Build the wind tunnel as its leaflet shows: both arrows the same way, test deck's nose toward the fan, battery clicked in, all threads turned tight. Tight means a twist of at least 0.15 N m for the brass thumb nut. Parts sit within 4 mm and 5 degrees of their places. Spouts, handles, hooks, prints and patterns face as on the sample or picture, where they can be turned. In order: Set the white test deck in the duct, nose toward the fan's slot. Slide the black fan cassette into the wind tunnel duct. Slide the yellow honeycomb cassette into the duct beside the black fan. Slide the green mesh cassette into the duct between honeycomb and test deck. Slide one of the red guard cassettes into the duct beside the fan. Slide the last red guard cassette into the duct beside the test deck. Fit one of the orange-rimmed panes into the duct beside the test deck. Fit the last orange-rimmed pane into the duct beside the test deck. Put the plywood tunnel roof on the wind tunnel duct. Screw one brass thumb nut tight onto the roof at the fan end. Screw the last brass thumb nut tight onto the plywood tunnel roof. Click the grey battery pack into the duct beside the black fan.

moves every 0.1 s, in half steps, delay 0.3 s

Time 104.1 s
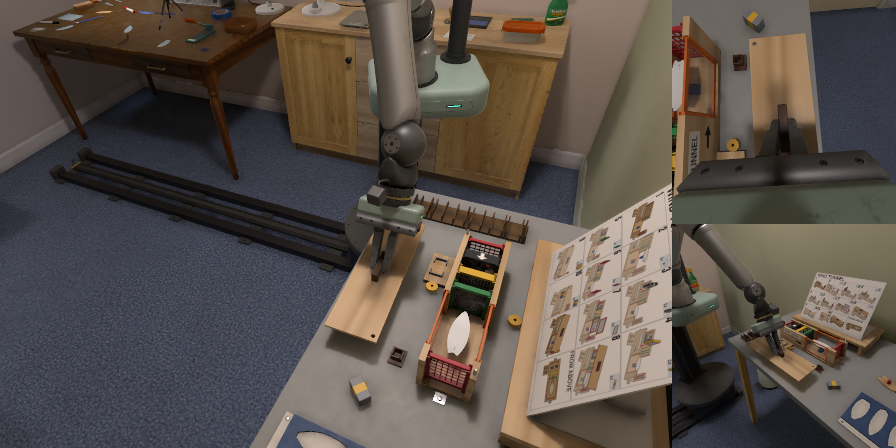C543 R511652385481588457408500539012e516537475

R585488450e546520466
R587496449499502499500e552526463
R587500449
R581500452
R570502458499502501500
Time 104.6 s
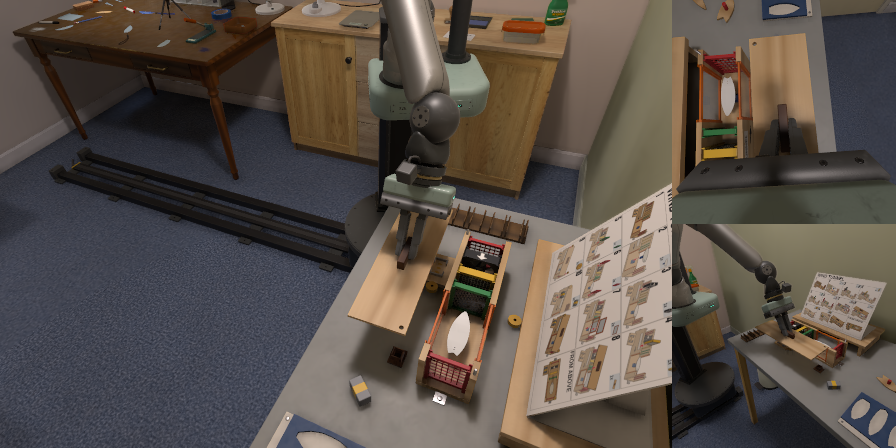C543 R524639377481588457408500540012e520536475

R555504469
R536506478500500500500
R519506488
R508504494
hold
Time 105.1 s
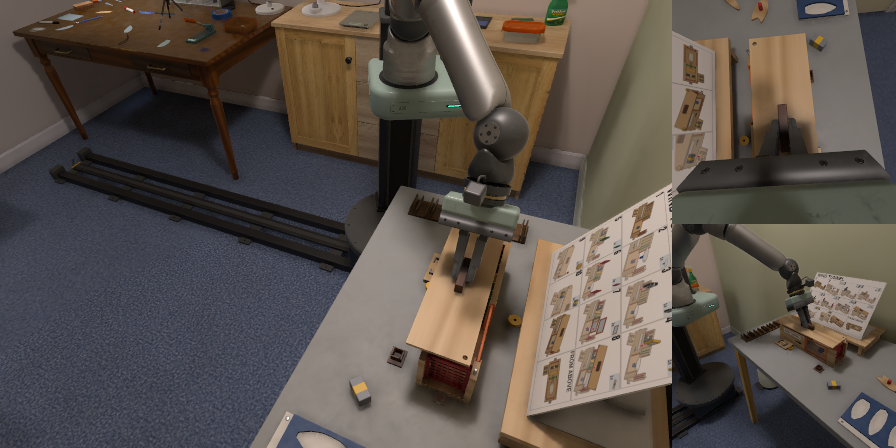C543 R545639365480588457409500542012e531545466

hold
hold
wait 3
R501508501
R501516501
R500516500
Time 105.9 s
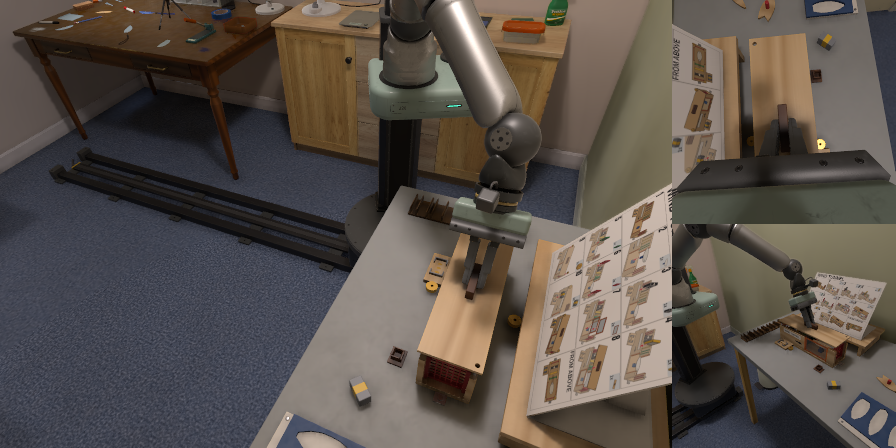C543 R547640363480588457409500542012e533547464

R500514500
R500514500
R500514500
R500508500
hold
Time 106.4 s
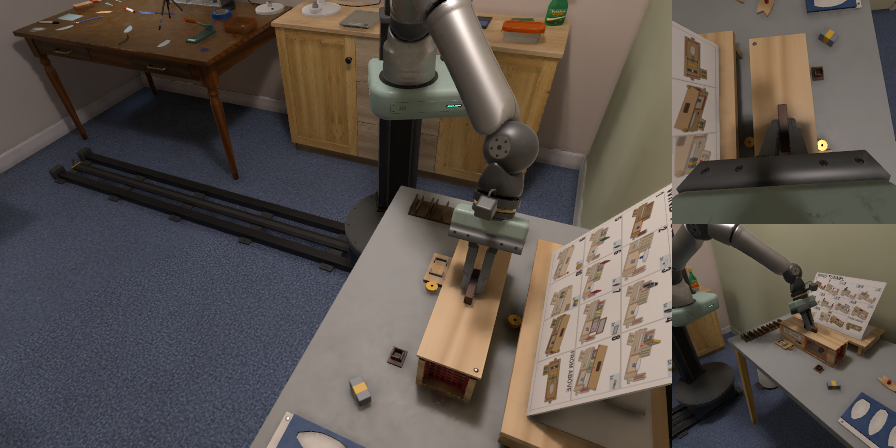C543 R548644363480588457409500542012e533549464

hold
R500500500
hold
hold
hold
R500500500500500500517
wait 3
R500494500
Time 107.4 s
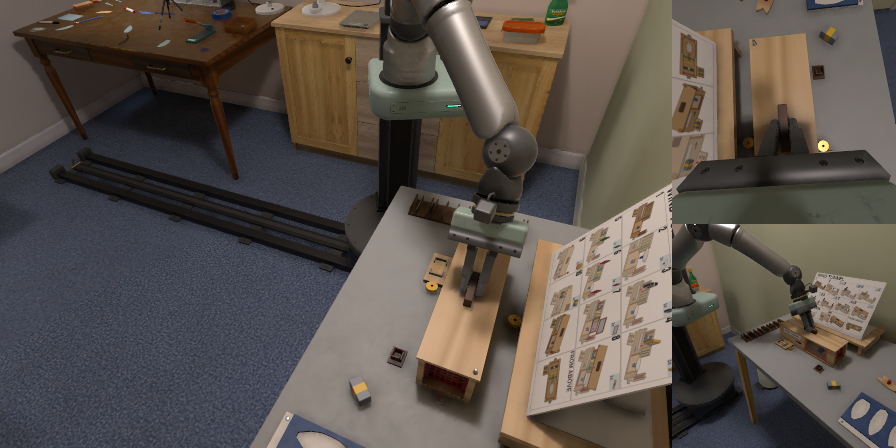C543 R548646363480588457409500542029e533550463

R500478500
R501466501500496500500
R504468501503486500500
R506478500506476500508
R510488498507470498500
R514494496506466497500
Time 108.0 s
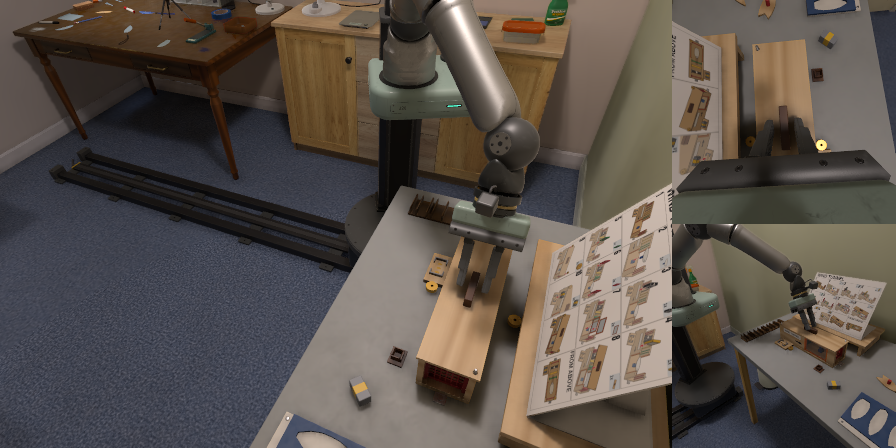C543 R548641363481588457408500540029e532548464

R517496496507464498500
R518496498507464498500
R523500499507466498500
R524498497508466500500
R527500497507464501500
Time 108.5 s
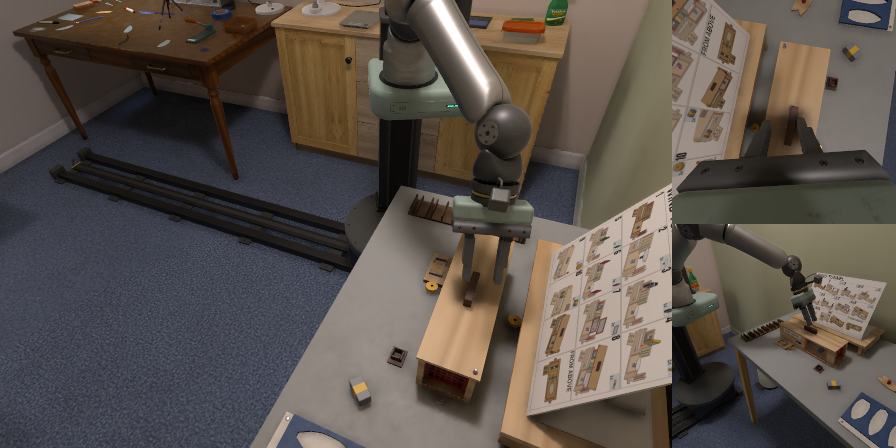C543 R551638363494591459401499512037e524549465

R525500496507464501500
R524500497507466501500
R528504499507466501500
R525502499506470503500e479564481
R523502499503478503500e459594479
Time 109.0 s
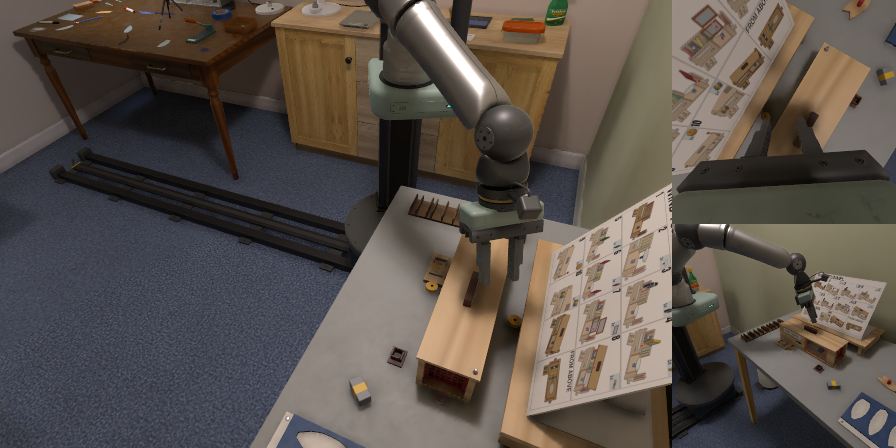C543 R558637362507594466402500478037e519557462

R508502497501486501500e459614482
R500498497e474604487
R493500496500498500500e487558496
Re496520499
hold
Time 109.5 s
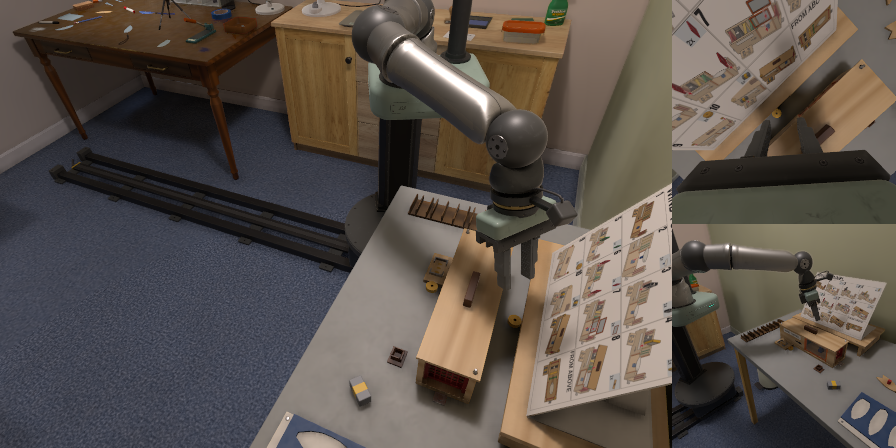C543 R564638362514595473411500454037e513577457

hold
hold
hold
hold
R497498494496502502500
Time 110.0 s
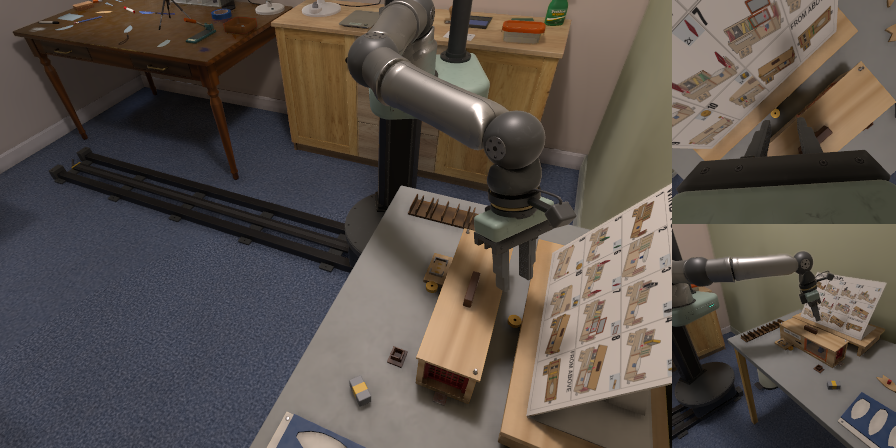C543 R563638362514595473411500454037e511585457

R491494486490506505500
R485490475483508509500
R481484464472508513500
R479476457463508515500e486468509
R479466454457506515500e486458512
R485460454453502514500e484458515
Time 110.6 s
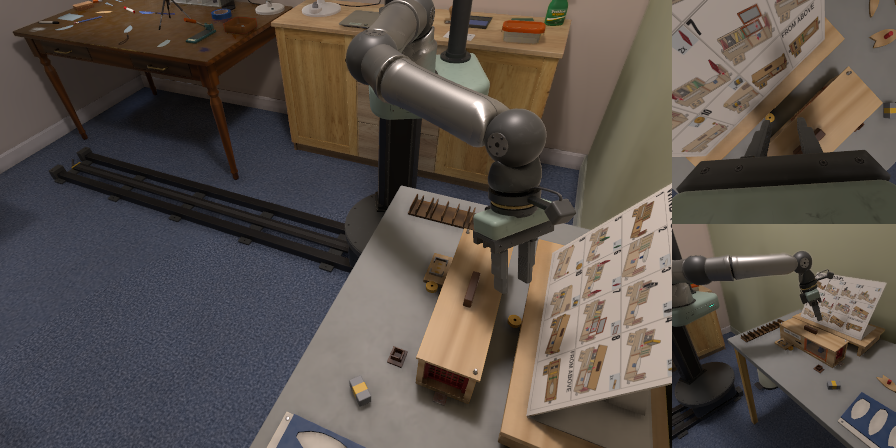C543 R561636358509594466410493457037e511583457

R492456461450494511500e480456517
R504458471449484505500e477454520
R516466485455476499500e480450522
R530472497463472493500e486452522
R537474504472468486500e491458519
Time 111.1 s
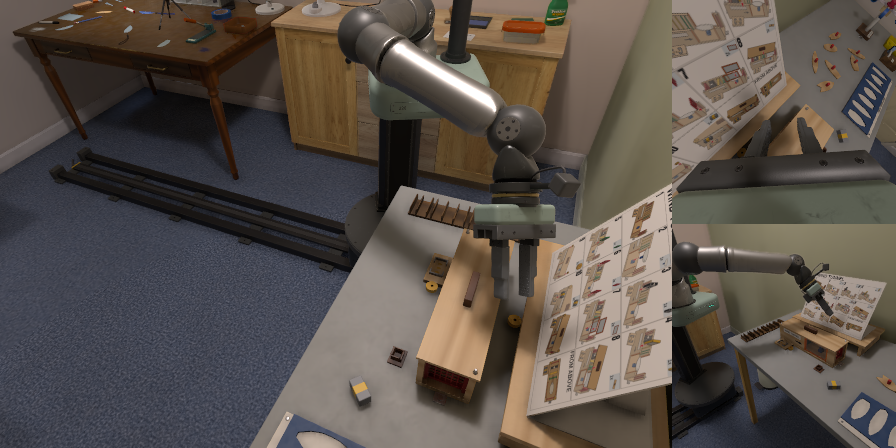C543 R557627346497571430412465469037e507573460

R541476505482468478500e499464516
R541480508492468476500e506468511
R539486514502470477500e507474507
R531496520512472481500e507478507
R521508527519474488500
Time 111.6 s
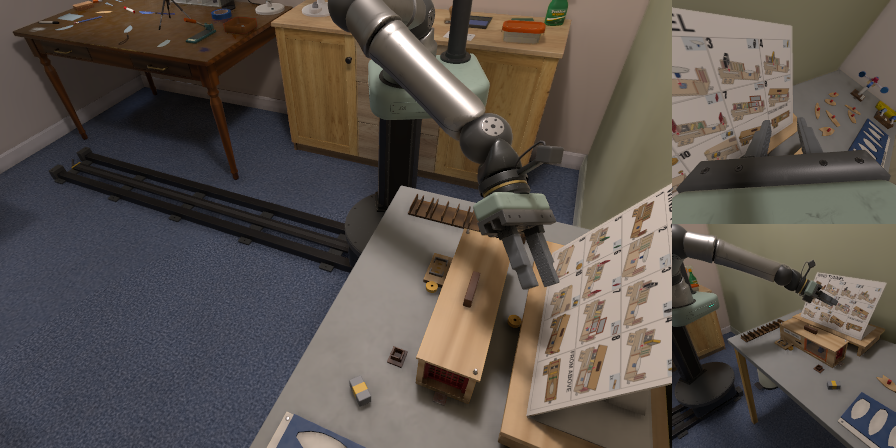C543 R565619345524545414418462458037e504560466

R509520535527478494500e510480507
R495526538531484498500e510480507
R482532538534490504500e509482505
R475532537533494508500e509484505
R469530534529498510500e509484505
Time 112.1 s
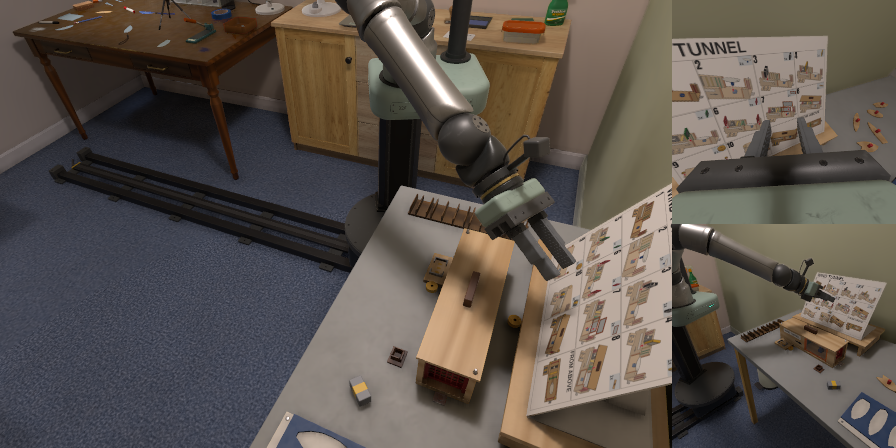C543 R572619352551549429427481434037e506554468

R466526529526500510500e507488504
R469520523522502509500e506492503
R477514517516504506500e504494501
R485508511509502505500e504494501
R492504503504500504500e503498500
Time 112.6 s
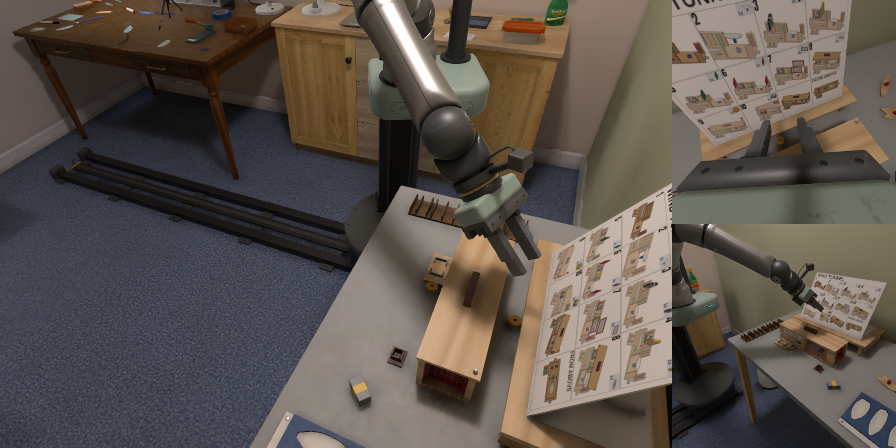C543 R565628362550571450431497428037e508550469

hold
R500500500
hold
hold
R503502500501498501500
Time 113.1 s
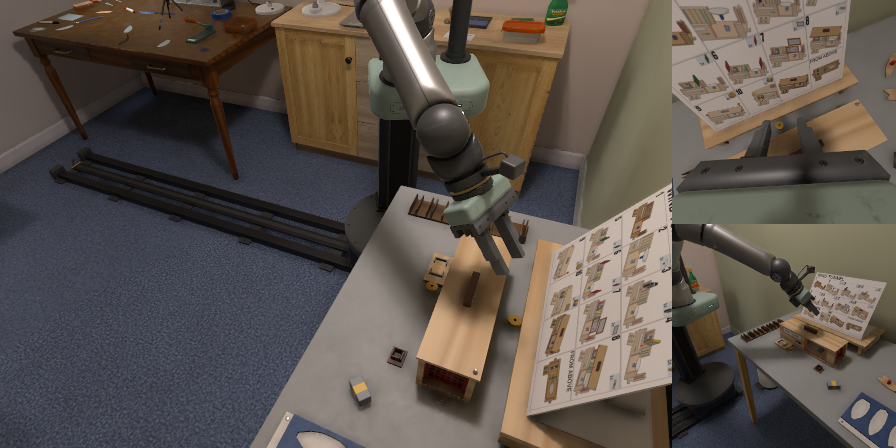C543 R561630364546577455430500429037e509549470

R508508500506496505500
R514514496509492511500
R518516495514486515500
R517518496516484518500
R517520496517482520500
R517518496517482523500
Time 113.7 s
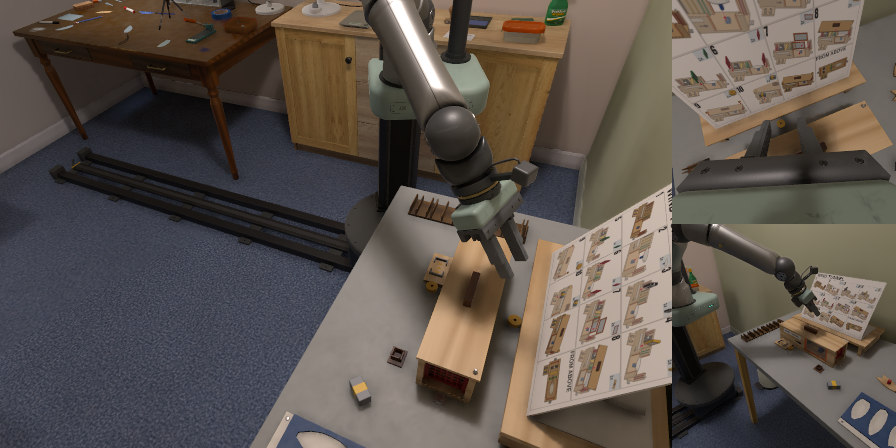C543 R563632364543582461434500425037e512550467

R515518498515482525500
R517516496514482523500
R515516495514482523500
R514516496511484521500
R514514496508488518500
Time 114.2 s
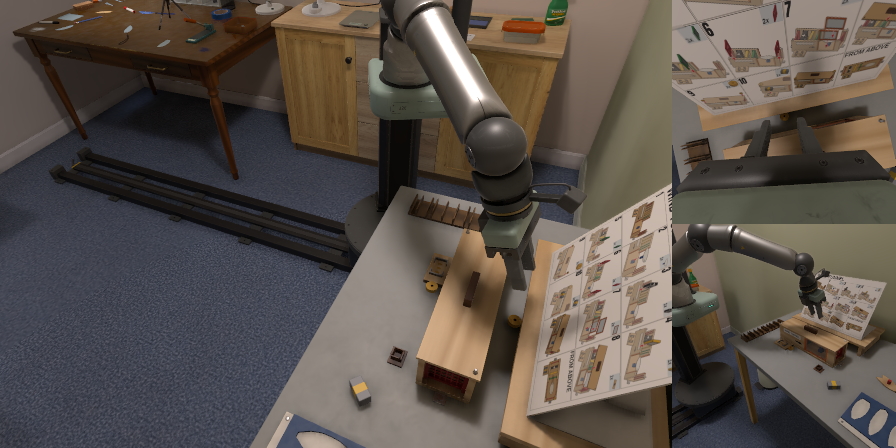C543 R567637363530594482448500415037e527559459

R512512495505492512500
R514512494
R508508497
R504504498
hold
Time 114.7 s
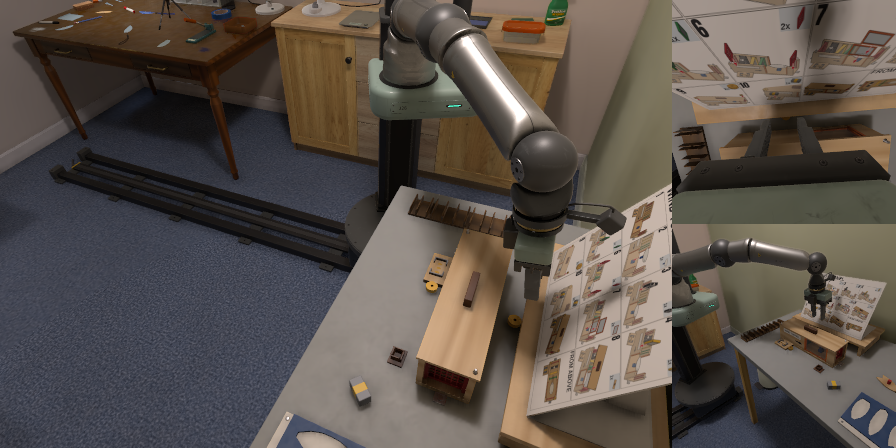C543 R571641362516598493458500409037e543573454

hold
hold
R489514503
R481532507
R476546508
R481556507501500501500
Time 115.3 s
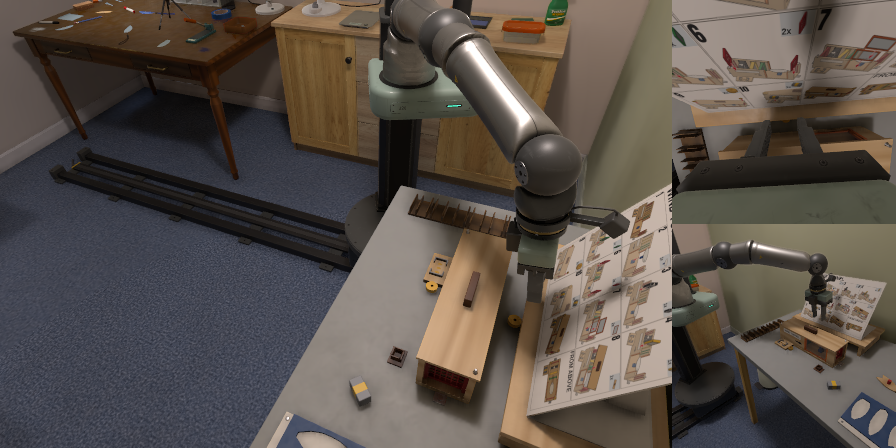C543 R572642361516598493458500409037e544575454

R490560502
R503560497
R507552498
R507542498
R506532497
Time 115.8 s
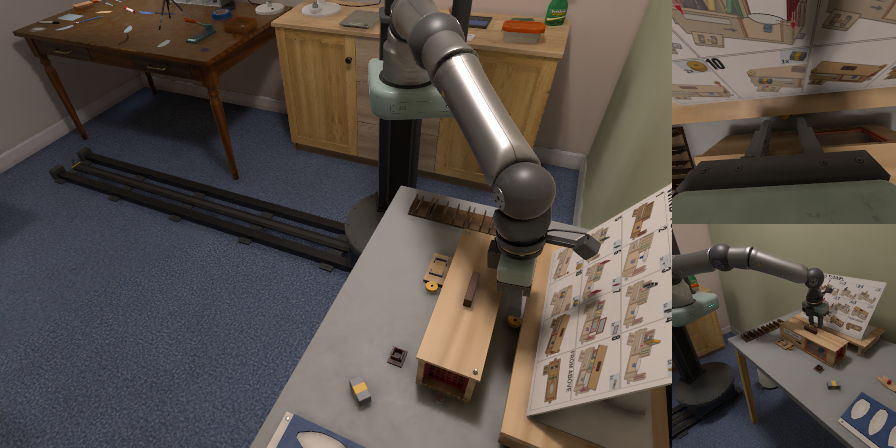C543 R568655363516599493458500409037e540578453

R503524497
R501512499
hold
hold
R500500500500500500482
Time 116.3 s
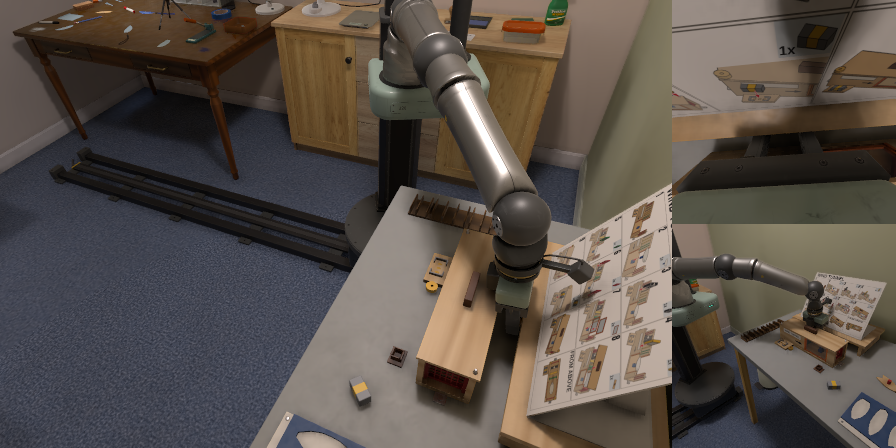C543 R569666362515599493458500409037e543586452

hold
hold
hold
hold
hold
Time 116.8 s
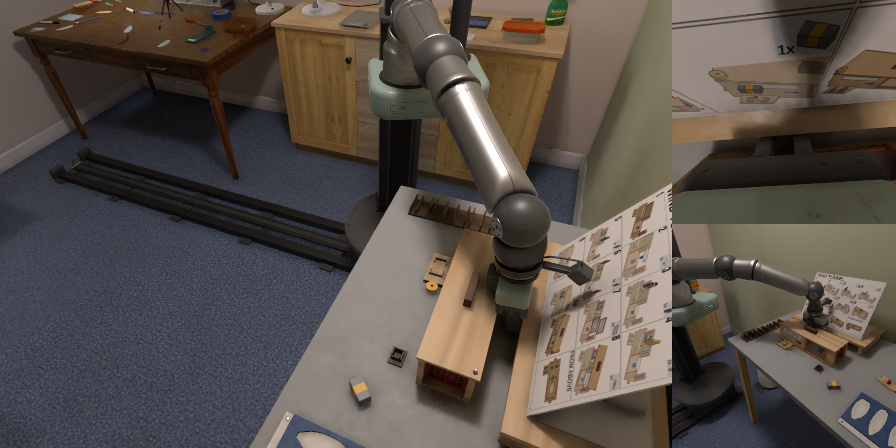C543 R569666362515599493458500409021e543586452

R496486502
R492470503
R492456503
R494450503
R497436503
R499424501
R497418506500506500500
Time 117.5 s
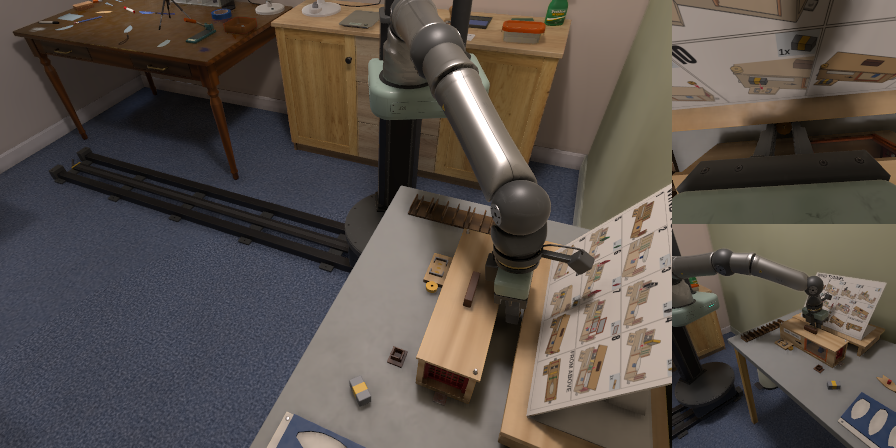C543 R568657363515599493458500409021e540579453

R494424516500514500500
R484446542500522500500
R476470565500528500500
R473484578501532499500
R472492582501534499500e466410556
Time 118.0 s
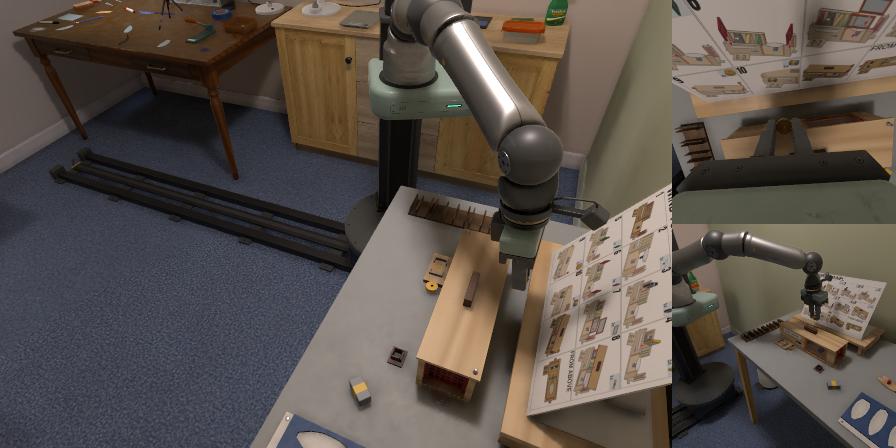C543 R566639366515599491452500413021e539566456

R469496585501534501500
R469496585501532501500
R474496574501524499500
R479498559501518499500
R485500540501512501500
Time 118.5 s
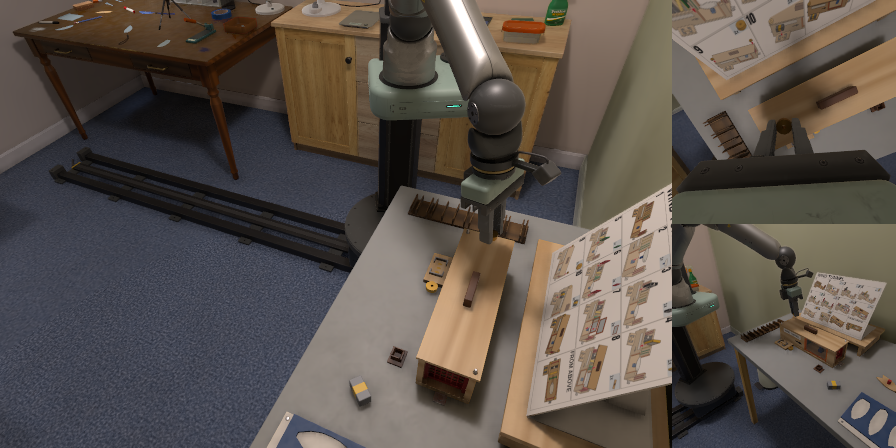C543 R558635388511599487427499432021e529538471

R494498524501506501500
R498500511
R497500503
hold
hold
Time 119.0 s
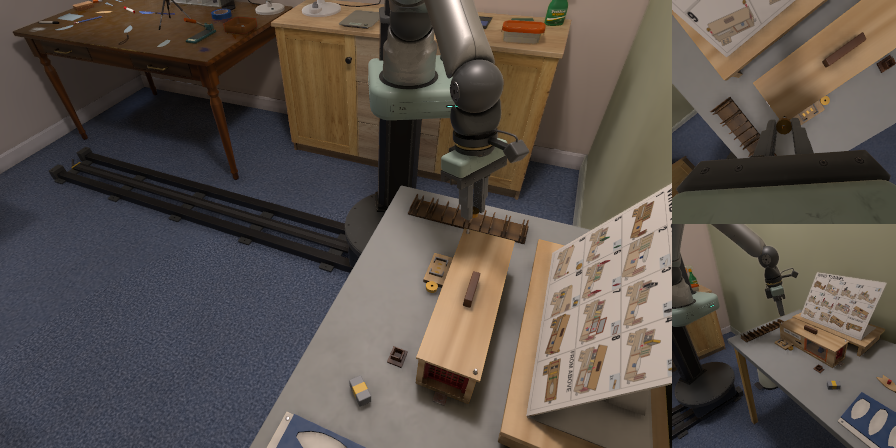C543 R554635400510599486418500443021e529527481

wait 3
R500514500
R500528500
R501534499
R501534499
R500528500
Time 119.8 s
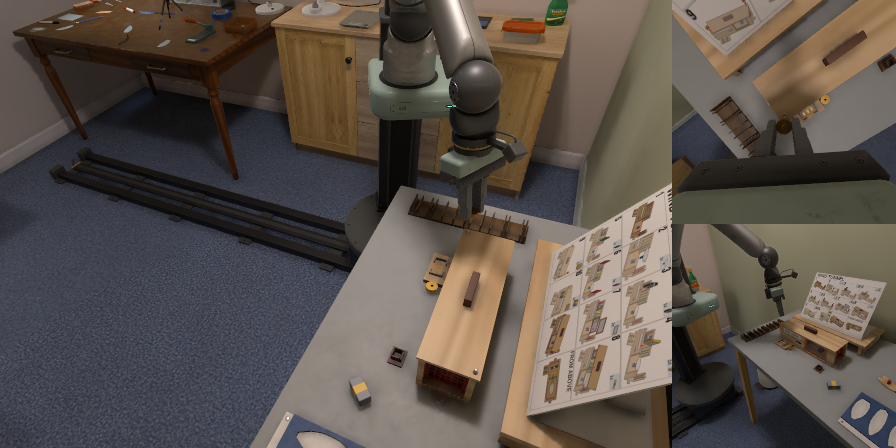C543 R554636400510599486418500442021e528527480

R500518500499500499500
R500514500
R500512500
hold
hold
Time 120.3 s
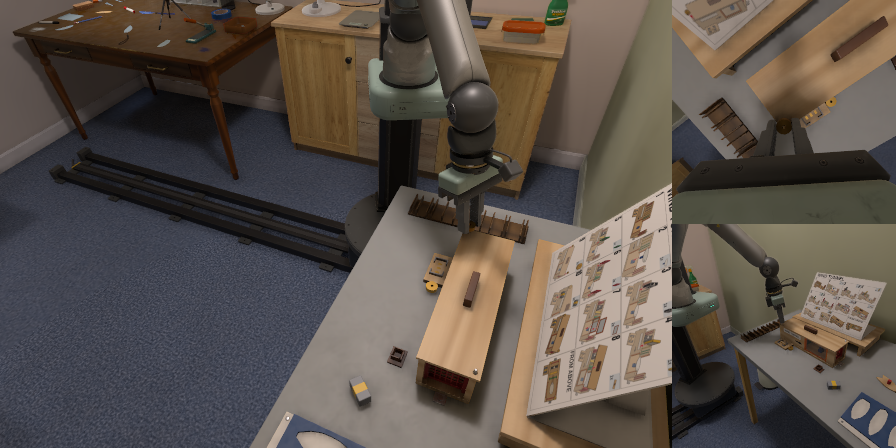C543 R554644400510598486418500442021e528531477

R501502499500514500500
R501502499500530500500
R501502499500536500500
R501502499500536500500
R501502499500538500500
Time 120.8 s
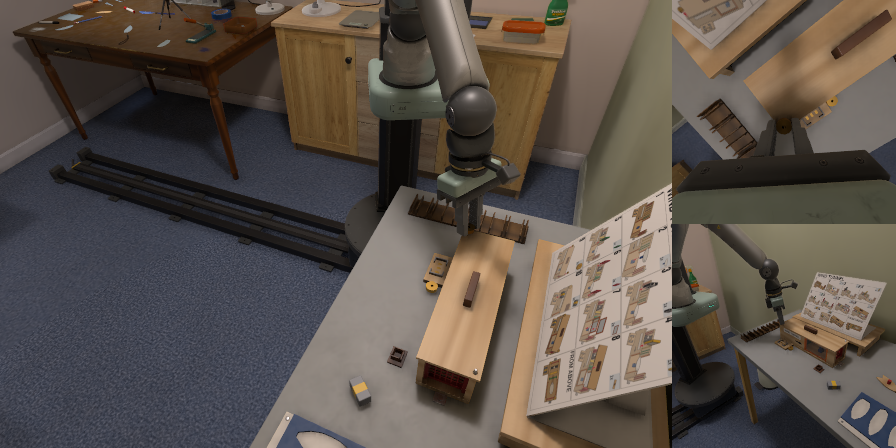C543 R554645400509598485416500446021e529531477

R503502500500536500505
R503502500500522500500
R499502501
R491500510500498500500
R487502515500496500500
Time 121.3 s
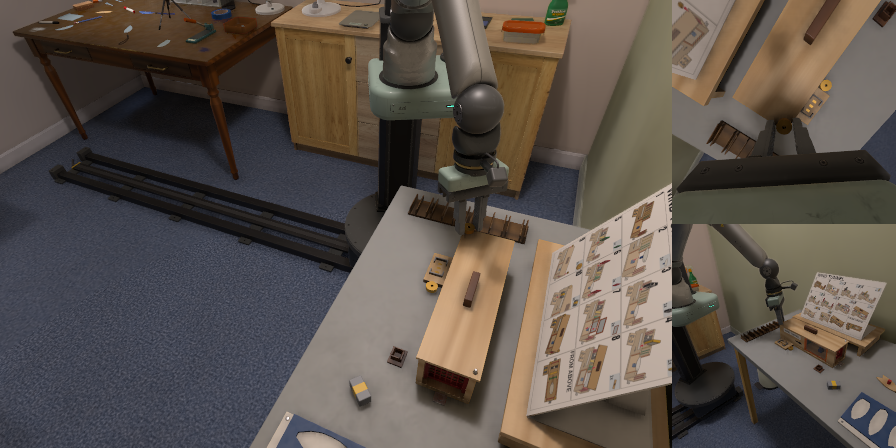C543 R554645400504598483403500478026e537529478

R495502488500496500500
R505502462500496500500
R514504467500496500500
R517502493500496500500
R508502526500496500500
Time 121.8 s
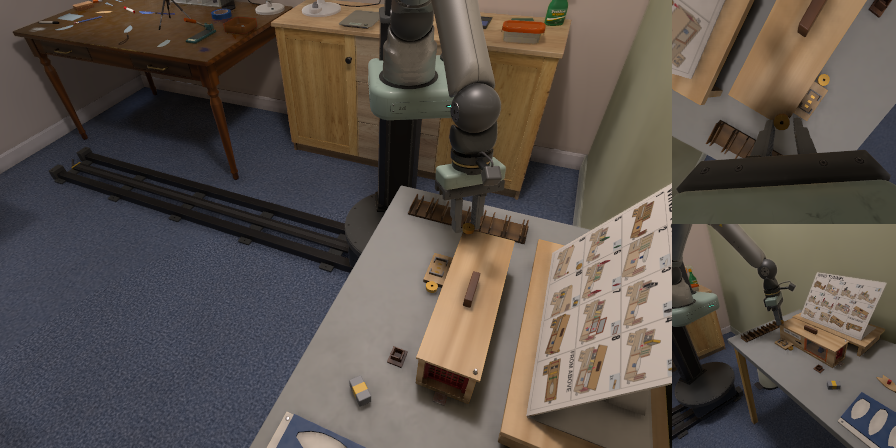C543 R553646401504598483402500478027e536529478

R494502546499496501500
R488502535500494500500
R485500505501494499500
R494500473501496499500
R510500456500496500500
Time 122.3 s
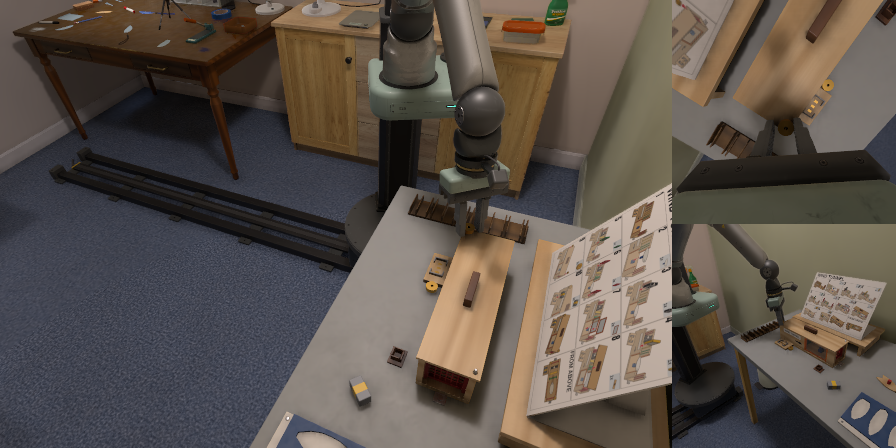C543 R554647401504598483403499475027e537529478

R517500467499496501500
R517500496500496500500
R506500529500496500500
R490500544500496500500
R485500535500496500500
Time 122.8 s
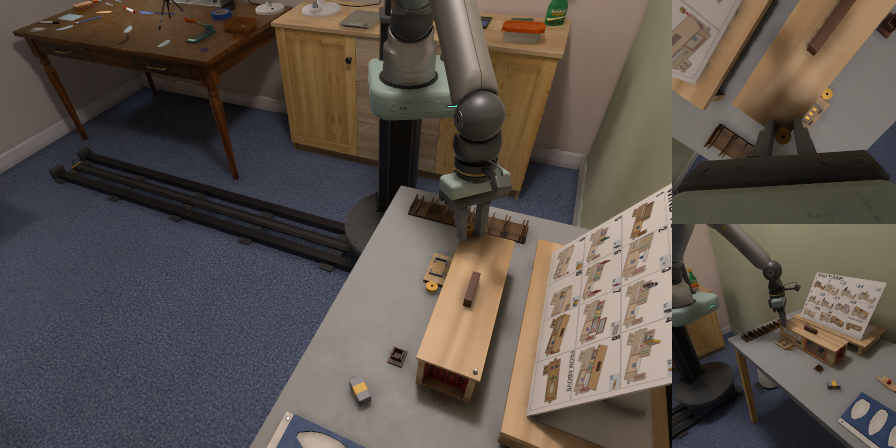C543 R555646396505598483405500470026e536532475

R485500505500496500500
R496500472500496500500
R512500457501496499500
R520500469500496500500
R518500498500496500500
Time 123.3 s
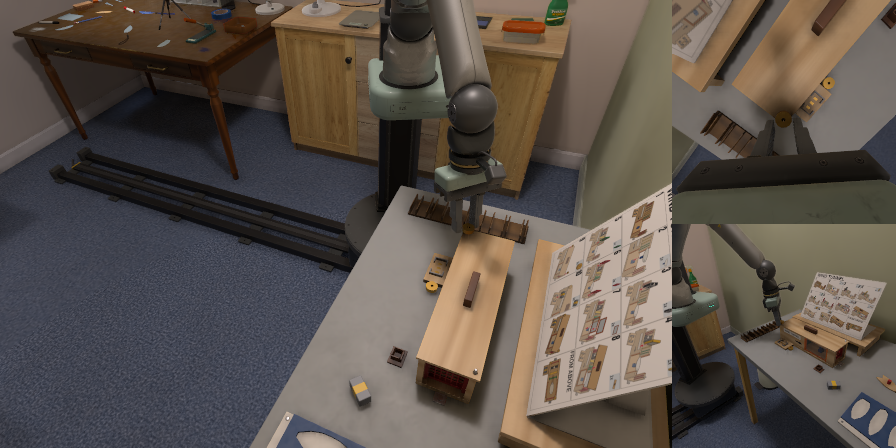C543 R553646402506598483406500466026e534529478

R504500528500494500500
R487502545
R482500535500496500500
R483500504500496500500
R499500472500496500500
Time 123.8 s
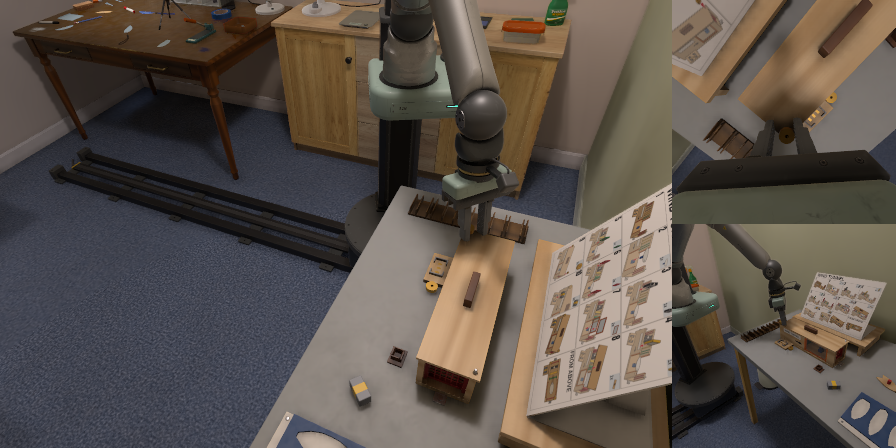C543 R555646398507598484408500462027e534531476

R516500458501496499500
R521500471500496500500
R517500499500496500500
R503500530500494500500
R484500542
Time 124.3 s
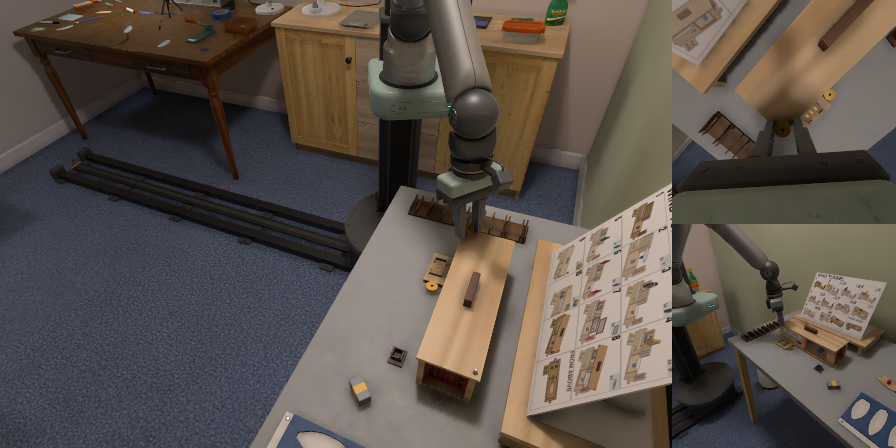C543 R554647398508598484409500458027e533532475

R479500532500496500500
R483500504501496499500
R500500473501496499500
R519500458501496501500
R523500472499496501500
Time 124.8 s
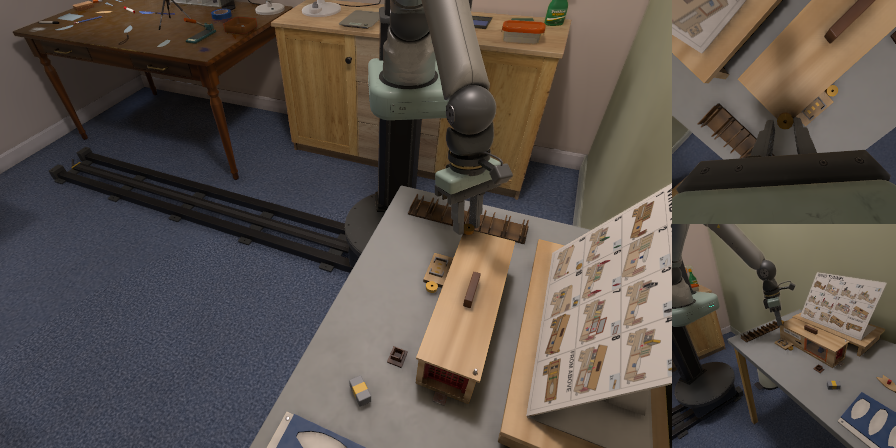C543 R553647403508598484411500454026e531529478

R518500500500496500500
R500500530500496500500e489486512
R482502541500496500500
R478502531500494500500
R483500501
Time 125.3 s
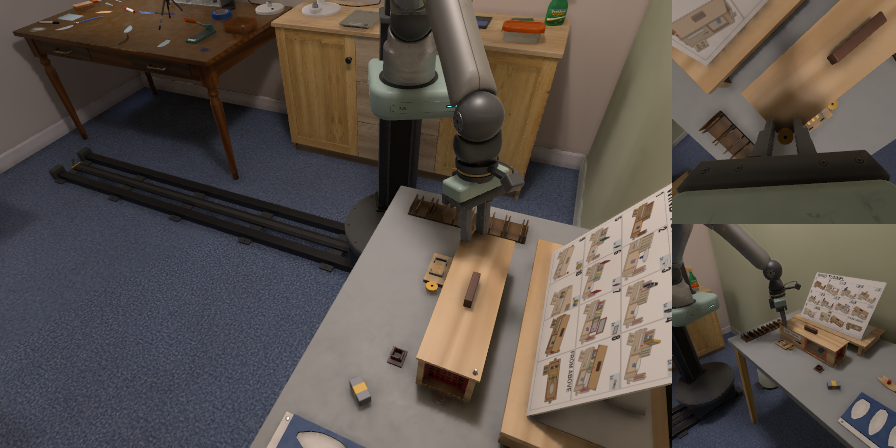C543 R556646397509599485413500450027e532533475

R503500473501496499500
R521502459501496499500
R524502476500496500500
R517500502499496501500
R499502528500496500500
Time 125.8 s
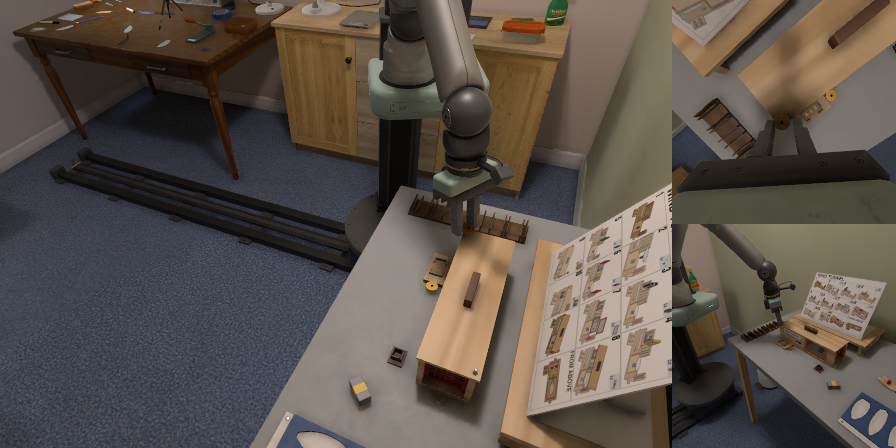C543 R553646400510598485416500446027e528532476

R478500539500496500500
R476500530
R483500501501498499500
R503500473
R522500461
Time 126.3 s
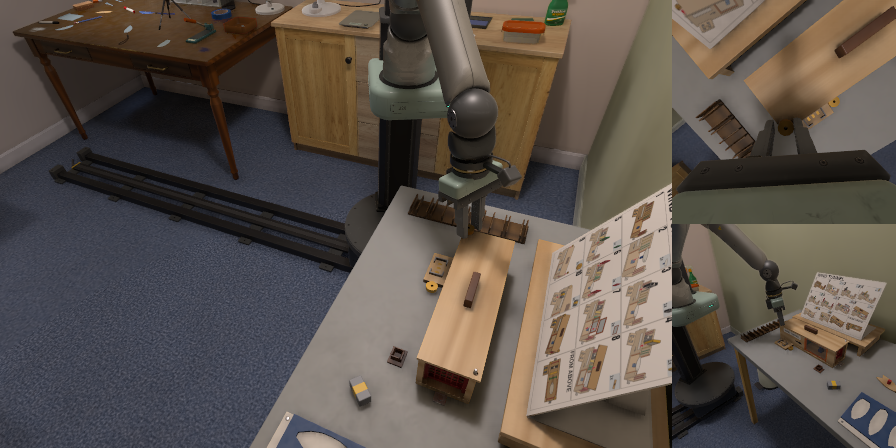C543 R554647401509598485418499443027e529531477

R526500475
R517500502
R499502528
R479500538
R488500519
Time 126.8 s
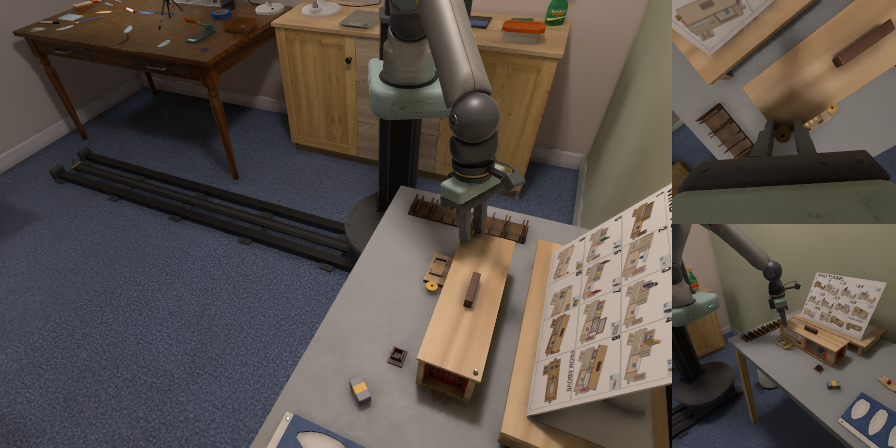C543 R556646397510599486418501442026e529534474

R502500491
R506500487500500500484
R501500496
hold
hold
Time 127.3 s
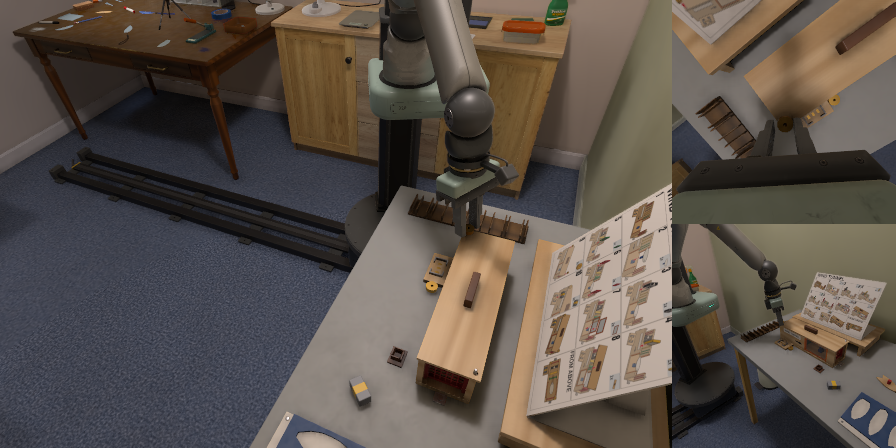C543 R554646400510598486418500442026e528532476

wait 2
R500500500500514500500
R500500500500530500500
R500500500500538500500
R500500500500540500500
R501500501500540500500
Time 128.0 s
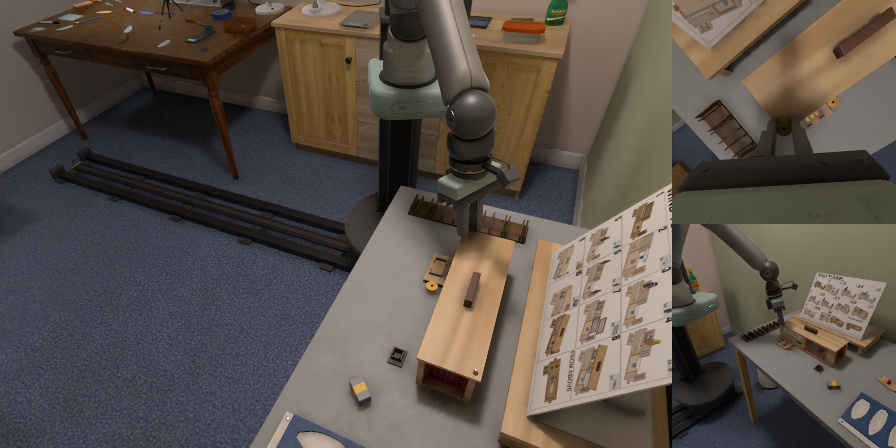C543 R554647400509598485416500446021e529532476

R501500501500538500500
R500500500500496500500
hold
hold
R500500500500496500500
